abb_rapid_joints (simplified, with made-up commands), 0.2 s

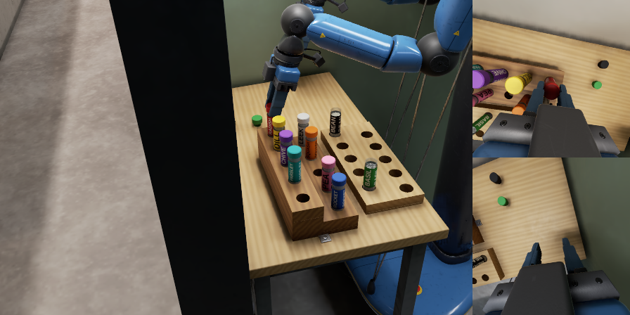R joints 9 -23 136 0 -96 0, 341 -256 174, 29 -4 -96, -15 -99 0, 44. L joints -21 10 102 -5 -96 18, 522 63 166, 28 -1 -96, -4 -100 0, 29. Torso joints 843. Base. Camera 808 1117 832, -14 -79 -60, -97 23 -8
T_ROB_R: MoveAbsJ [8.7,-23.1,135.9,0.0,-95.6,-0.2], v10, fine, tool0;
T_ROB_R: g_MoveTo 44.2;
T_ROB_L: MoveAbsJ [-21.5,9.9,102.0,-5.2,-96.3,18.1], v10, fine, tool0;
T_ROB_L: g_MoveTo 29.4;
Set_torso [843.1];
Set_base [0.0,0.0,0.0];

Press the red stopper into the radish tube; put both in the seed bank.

T_ROB_R: MoveAbsJ [8.7,-23.1,135.8,0.0,-95.6,-0.2], v10, fine, tool0;
T_ROB_L: MoveAbsJ [-21.5,9.9,101.9,-5.2,-96.1,18.1], v10, fine, tool0;
T_ROB_L: g_MoveTo 44.4;
Set_base [-0.1,0.0,0.0];
